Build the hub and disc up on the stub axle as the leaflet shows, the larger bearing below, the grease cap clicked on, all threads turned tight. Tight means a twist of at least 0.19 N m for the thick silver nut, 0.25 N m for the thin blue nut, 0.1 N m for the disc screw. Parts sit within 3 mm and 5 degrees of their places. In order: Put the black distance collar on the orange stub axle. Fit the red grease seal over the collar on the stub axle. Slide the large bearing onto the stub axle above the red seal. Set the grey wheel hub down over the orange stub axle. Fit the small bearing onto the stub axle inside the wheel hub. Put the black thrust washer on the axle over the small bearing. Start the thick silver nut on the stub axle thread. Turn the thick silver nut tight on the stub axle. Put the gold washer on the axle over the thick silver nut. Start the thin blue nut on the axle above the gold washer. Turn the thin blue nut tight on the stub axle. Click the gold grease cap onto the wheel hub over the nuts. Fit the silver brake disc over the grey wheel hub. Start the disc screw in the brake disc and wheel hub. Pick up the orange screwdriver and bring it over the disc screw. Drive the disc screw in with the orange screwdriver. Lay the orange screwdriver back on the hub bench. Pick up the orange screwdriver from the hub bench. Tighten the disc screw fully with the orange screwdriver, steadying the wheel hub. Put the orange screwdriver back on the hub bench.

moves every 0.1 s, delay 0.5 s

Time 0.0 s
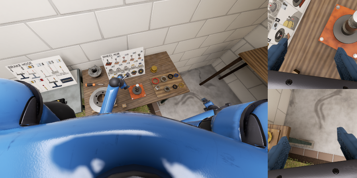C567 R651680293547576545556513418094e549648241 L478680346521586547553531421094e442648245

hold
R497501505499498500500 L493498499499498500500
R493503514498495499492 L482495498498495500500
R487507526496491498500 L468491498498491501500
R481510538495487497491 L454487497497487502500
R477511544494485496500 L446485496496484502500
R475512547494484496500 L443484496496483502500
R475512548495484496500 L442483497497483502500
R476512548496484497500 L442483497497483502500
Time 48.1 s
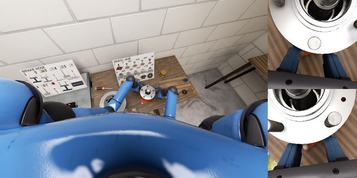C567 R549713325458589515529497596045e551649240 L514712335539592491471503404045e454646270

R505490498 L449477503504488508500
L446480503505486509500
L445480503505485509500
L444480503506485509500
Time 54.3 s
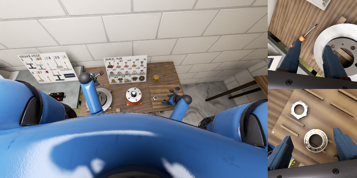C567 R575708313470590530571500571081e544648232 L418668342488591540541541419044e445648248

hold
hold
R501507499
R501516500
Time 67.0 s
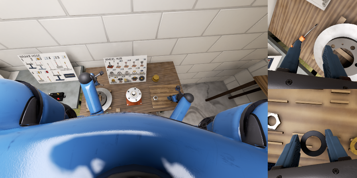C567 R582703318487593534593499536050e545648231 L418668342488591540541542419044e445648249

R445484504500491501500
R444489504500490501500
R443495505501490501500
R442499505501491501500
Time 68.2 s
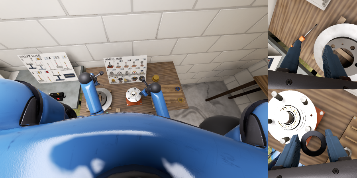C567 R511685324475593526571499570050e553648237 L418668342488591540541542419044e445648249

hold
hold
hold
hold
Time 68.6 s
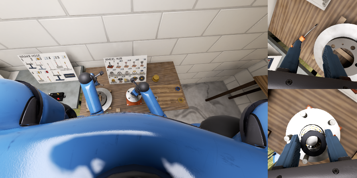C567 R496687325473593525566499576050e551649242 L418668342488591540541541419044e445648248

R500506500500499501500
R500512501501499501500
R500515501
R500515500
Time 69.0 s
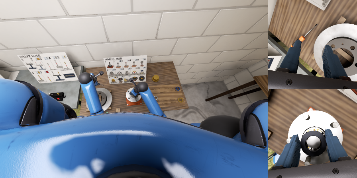C567 R495687325472593525565499576050e551649243 L418668342488591540541542419044e445648249

R501515500
R501516500
R501517500
hold
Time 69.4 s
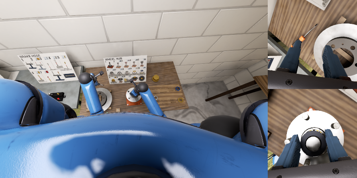C567 R495691325471592525565500576050e551649242 L418668342488591540541542419044e445648249

hold
hold
R502506500499501500490
R502502500
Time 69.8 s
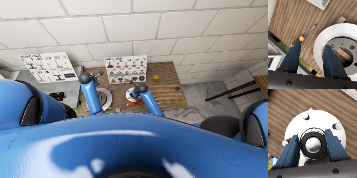C567 R495694327470592526564499577051e552649243 L418668342488591541541542419044e445649250

R502501501
R501501502
R500501501
R499501501
R499501500
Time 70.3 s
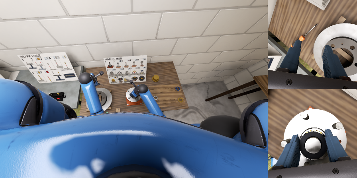C567 R495694326470592526564499576049e552649242 L418668342488591540541542419044e445648249

R499501499
R500501498
R501501498
R502501499
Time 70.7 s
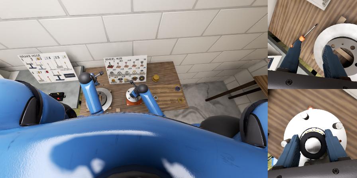C567 R495694326471592526565499576049e552649242 L418668342488591540541542419044e445648249

R502501500
hold
R502501500
hold
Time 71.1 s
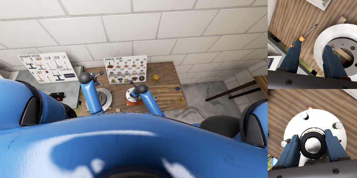C567 R495694325471592526565499576049e552648241 L418668342488591540541541419044e445648248

hold
R502503500
R501505500
R501508500
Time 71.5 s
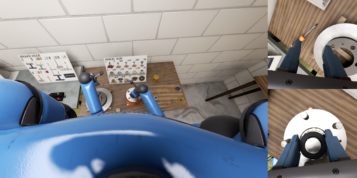C567 R495694326470592526565499576049e552649241 L418668342488591540541542419044e445648249

R501510500499500499500
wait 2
R501507500
R501505500
R500502500
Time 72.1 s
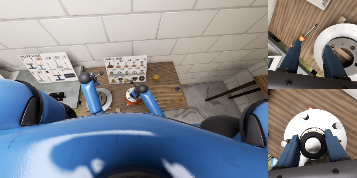C567 R495694326470592526565499576049e552649242 L418668342488591541541542419044e445649249

R500499500
hold
hold
hold
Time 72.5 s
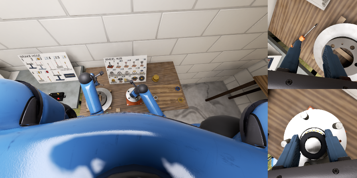C567 R495694326471592526565499576049e552649242 L418668342488591540541542419044e445648249

R500499500504500502500
R500499500507500504500
R500498500510500505500
R500498500511500506500
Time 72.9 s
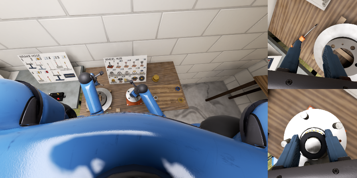C567 R495694325471592525565500576049e552649242 L418668342488591540541541419044e445648248

R500499500512500506500
R500499500512500506500
R500498500510500505500
R500498500508500504500
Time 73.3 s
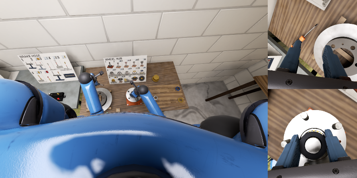C567 R495694325468589532565496576049e554648237 L418668342488591540541542419044e445648249

R500499500505500502500
R500501500
hold
hold
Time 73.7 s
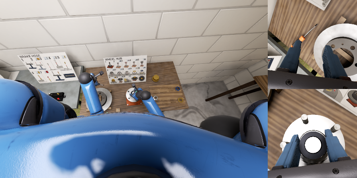C567 R495693326461579547566489575049e559647229 L418668342488591540541542419044e445648249

R500501500498498502500
R499503499496495504500
R499504499495494504500
R499504500495495504500
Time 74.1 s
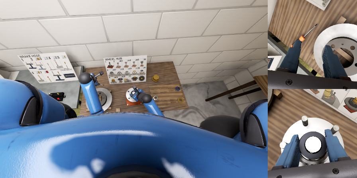C567 R495693326459575551566486574049e560647227 L418668342488591540541542419044e445648249

hold
R500500500
hold
hold
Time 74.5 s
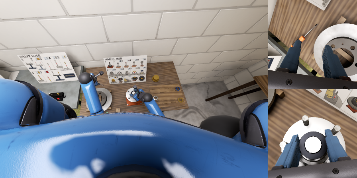C567 R495694326453575546563491577049e559647228 L418668342488591540541542419044e445648249

R500500500500500500514
hold
hold
hold
hold
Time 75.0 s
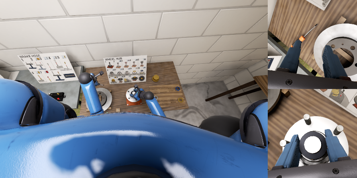C567 R495695326450576542560496580049e558647228 L418668342488591540541542419044e445648249

hold
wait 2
R500489500500499500500
R503479499501497498500
R515484499506486489500
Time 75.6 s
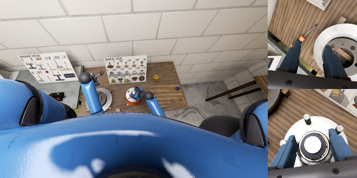C567 R495695326450576542560496580063e558647228 L418668342488591540541542419044e445648249

R527496499510474481500
R533504499511469478500
R534510499511467478500
R533513499510465478500
R533513498509465479500
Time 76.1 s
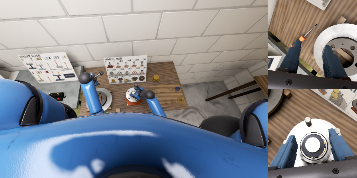C567 R498689325452578540552488585063e557647228 L418668342488591540541542419044e445648249

R533514498507464480500
R532515498506463481500
R531516499505462482500
R531517499505462483500
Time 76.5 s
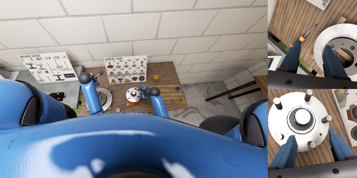C567 R510692325460586533505466594063e555647228 L418668342488591540541542419044e445648249

R531517499504461484500
R531518498502461484500
R530519498500461485500
R530519498499460487500
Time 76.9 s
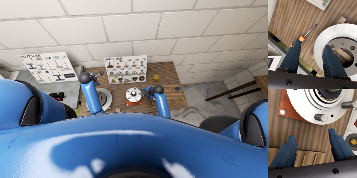C567 R525698324471593523445464575063e553648231 L418668342488591540541542419044e445648249

R530518498498460488500
R529518498497461489500
R524515499497467492500
R518511499497475494500
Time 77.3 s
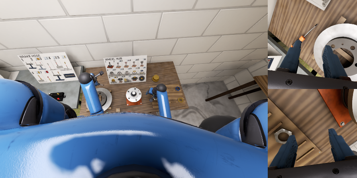C567 R540707323485598511404483521063e552648236 L418668342488591540541542419044e445648249

R510505500498486496500
hold
hold
hold
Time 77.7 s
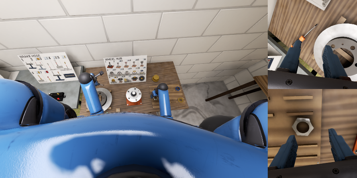C567 R553715322497600502406498465063e551649241 L418668342488591540541542419044e445648248

R500507499501500500500
R500514499
R500517499501500500500
R501517500502500500500
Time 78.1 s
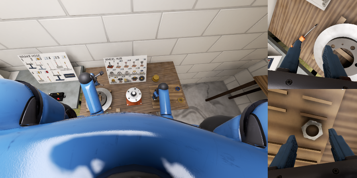C567 R555717322500600500411500454063e552649243 L418668342488591540541542419044e445648249

R501515499
R500511499
R499505500
hold
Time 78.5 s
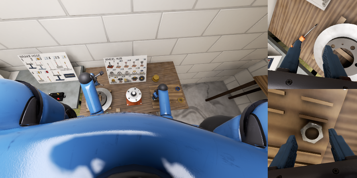C567 R555722322500600501411501454063e552649242 L418668342488591540541542419044e445648249

R500500500
R500500500500500500472
hold
hold
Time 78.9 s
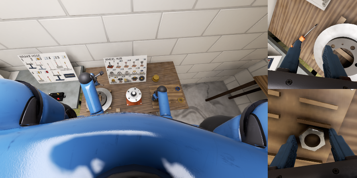C567 R555727321500600502411501454063e552649243 L418668342488591540541542419044e445648249

hold
hold
hold
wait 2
R501489500
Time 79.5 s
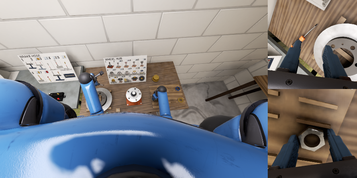C567 R555727321500600502411501454046e552649243 L418668342488591540541542419044e445648249

R499477500500497500500
R492468500501484500500
R484465501502471500500
R479467501502463500500
R477471501502460499500
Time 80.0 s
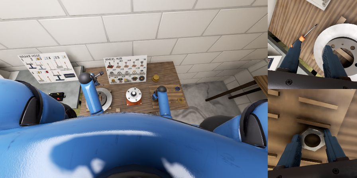C567 R556725321500600502411501454046e552649242 L418668342488591540541541419044e445648248

R477473501502459499500
R477474501503459498500
R476474501503459498500
R476475501502459498500
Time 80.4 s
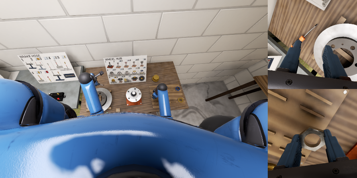C567 R549711322499600505436503424046e552648239 L418668342488591540541542419044e445648249

R476477501502459498500
R475480501502459497500
R473482501502459497500
R472484501501459497500
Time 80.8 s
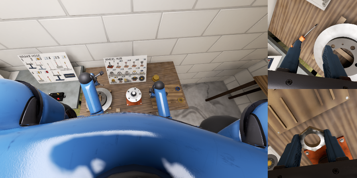C567 R539699322498600508494508401046e552648239 L418668342488591540541541419044e445648248

R472488500500458496500
R471491501499459496500
R469496500498459497500
R467500500498459497500
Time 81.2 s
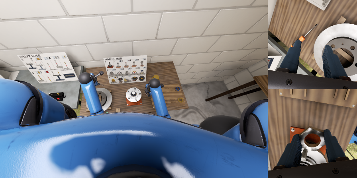C567 R528689323497599510554510417046e551649243 L418668342488591540541542419044e445648249

R466502500497459497500
R467503500497460498500
R472503500497467499500
R479502499497476499500
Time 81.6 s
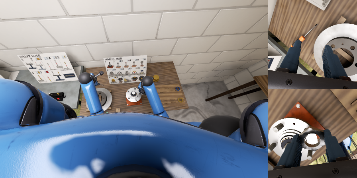C567 R514686323498600507594504466046e548648249 L418668342488591540541542419044e445648249

R489500499499486500500
hold
hold
hold
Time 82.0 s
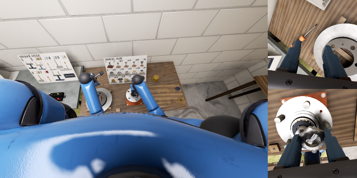C567 R500687324499600501597500523046e542647257 L418668342488591540541541419044e445648248

R501507500499501500500
R501514500
R500515500
R500512500
